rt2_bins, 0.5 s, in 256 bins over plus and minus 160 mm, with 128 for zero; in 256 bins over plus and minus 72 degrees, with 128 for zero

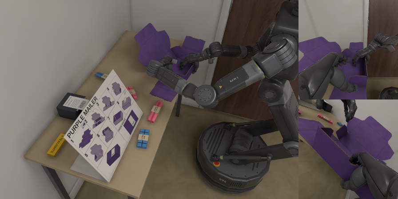R 452 -23 788, 20 10 -97, 93 28 22, 59, tips 15 9 124, 21 84 125, 3 83 123, -13 79 122, -28 80 109. L 485 144 905, -36 -50 -79, -48 82 -30, 78, tips 15 0 124, 21 -93 125, 4 -93 125, -12 -94 122, -27 -92 108. Base. Camera 92 1179 1769, 33 -62 -71, -88 -48 1

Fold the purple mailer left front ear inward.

0 128 128 128 128 128 128 101 128 128 128 128 128 128 128 128 128 128 128 128 128 128 128 176 174 114 154 111 173 48 128 128 128 128 128 128 128 128 128 128 128 128 128 128 128 128 128 128
